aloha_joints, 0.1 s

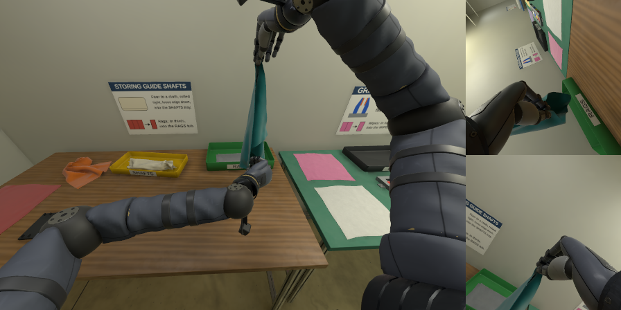R joints 121 51 -71 101 55 -90 54, 574 -287 1367, 56 -10 -82, 79 -22 57, 0, tips 14 40 126, 20 49 125, 4 49 126, -12 47 122, -28 49 109. L joints 80 -4 -89 100 10 -60 0, 500 -252 1036, 94 -12 -33, 13 99 -1, 0, tips 16 -39 126, 21 -52 126, 4 -51 127, -13 -47 122, -28 -49 110. Torso joints 654. Base. Head -22 34. Camera 132 -33 1384, 77 -31 -56, -37 -93 0
[1.401, -0.075, -1.556, 1.750, 0.171, -1.053, 0.000, 0.00, 0.016, -0.039, 0.126, 0.021, -0.052, 0.126, 0.004, -0.051, 0.127, -0.013, -0.047, 0.122, -0.028, -0.049, 0.110, 2.111, 0.895, -1.232, 1.755, 0.966, -1.578, 0.947, 0.00, 0.014, 0.040, 0.126, 0.020, 0.049, 0.125, 0.004, 0.049, 0.126, -0.012, 0.047, 0.122, -0.028, 0.049, 0.109, 0.654, 0.000, 0.000, 0.000, -0.384, 0.594]

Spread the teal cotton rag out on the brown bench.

[1.424, -0.055, -1.518, 1.805, 0.263, -1.075, -0.012, 0.00, 0.017, -0.059, 0.119, 0.021, -0.041, 0.122, 0.004, -0.045, 0.123, -0.012, -0.048, 0.122, -0.028, -0.050, 0.110, 2.103, 0.899, -1.220, 1.712, 1.000, -1.522, 0.860, 0.00, 0.017, 0.059, 0.119, 0.020, 0.040, 0.122, 0.005, 0.044, 0.123, -0.012, 0.047, 0.122, -0.028, 0.049, 0.109, 0.654, 0.000, 0.000, 0.000, -0.383, 0.594]
